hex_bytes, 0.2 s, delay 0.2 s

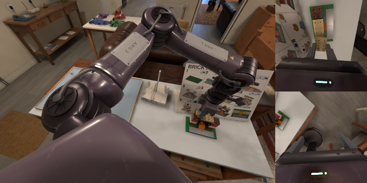R 514 284 -77, 4 100 1, 51 -1 -86, 110. L 317 510 279, 0 100 0, -45 -1 -89, 31. Base. Head 54 50. Camera 635, 0 77 63, 100 0 0

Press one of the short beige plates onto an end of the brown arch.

80380A8048008008000009AE7CC81C80C80473CFFF800800800800800
